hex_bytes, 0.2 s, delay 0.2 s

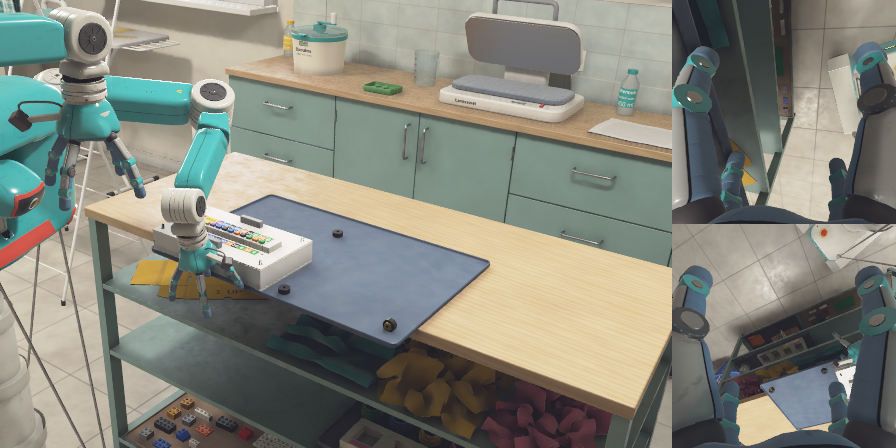R -337 388 990, 0 100 0, 26 0 97, 126, tips 0 -73 123, 72 0 123, 0 72 123, -72 0 123. L -244 752 1334, 14 97 19, 15 17 -97, 123, tips 0 72 124, 68 0 125, 0 -64 126, -73 0 123. Base. Camera 756, 1 40 91, 100 -4 0

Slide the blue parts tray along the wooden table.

80080080080080080000080080080080080080080080080080080080088D7C481C80080080000080080080081B8007FD8007D87E1800800800800800800
